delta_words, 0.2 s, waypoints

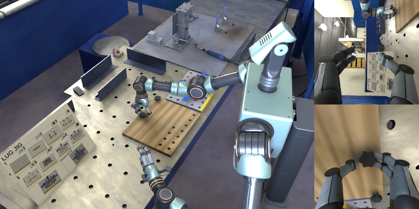R -119 1245 1289, 0 100 0, -78 0 63, 30, tips 0 -23 145, 12 25 146, -12 23 146. L -96 1027 817, -40 -2 92, -5 100 0, 55, tips 0 37 145, 12 -35 146, -12 -35 146. Base. Camera 1283, -2 67 74, 100 3 0

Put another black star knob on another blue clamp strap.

R right 4 up 22 away 3 ccw 1 close 16t500522491i500481494m500481493 L right 0 tipaway 0 open 1i500500500m500500500 B500500500
